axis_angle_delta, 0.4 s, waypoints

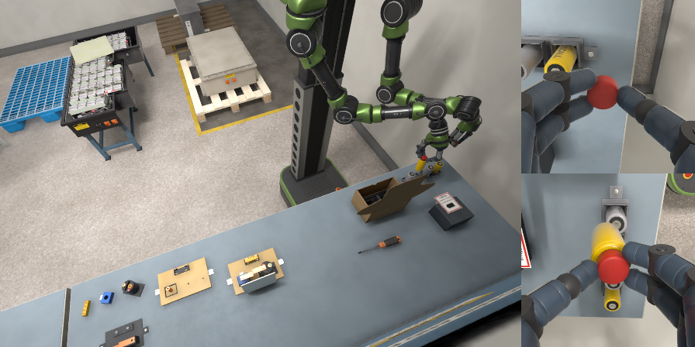R 537 182 225, 1 1 -100, -100 -6 -1, 16, tips 0 -15 144, 12 19 147, -12 19 147. L 505 423 176, 8 -1 -100, 11 99 0, 15, tips 0 15 146, 12 -17 147, -12 -18 147. Base. Camera 956 -722 1196, -56 17 -82, 38 92 -7

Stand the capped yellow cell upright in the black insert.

right position: 0.9 -12.0 -0.3; rotation: -0.03 0.02 -1.00 21.0; gripper: 0.1; thumb: 0.0 1.0 -0.4; index: 0.0 -1.0 -0.3; middle: 0.0 -1.2 -0.4
left position: 3.8 -6.8 -3.3; rotation: 0.03 0.58 -0.82 7.9; gripper: 0.0; thumb: 0.0 -0.9 -0.4; index: 0.0 0.8 -0.2; middle: 0.0 0.6 -0.2
base: 0.0 0.0 0.0
